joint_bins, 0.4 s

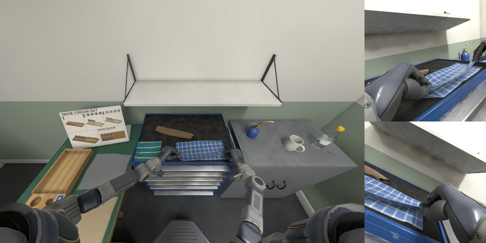R joints 77 -4 -41 73 92 -46 -96, 513 -275 1003, 64 26 -72, 75 0 66, 0, tips 16 40 125, 22 50 126, 4 45 124, -12 47 122, -27 49 109. L joints 58 37 -117 69 28 21 39, 501 29 1003, 29 -67 -68, -80 23 -56, 0, tips 15 -41 125, 23 -49 125, 4 -47 126, -13 -47 122, -27 -49 110. Torso joints 836. Base. Head 0 46. Camera 114 0 1698, 70 0 -72, 0 -100 0

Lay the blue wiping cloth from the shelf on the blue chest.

129 126 130 125 133 125 120 0 128 128 128 128 128 128 128 128 128 128 128 128 128 128 128 128 127 126 126 127 131 127 1 128 128 128 128 128 128 128 128 128 128 128 128 128 128 128 128 128 128 128 128 128
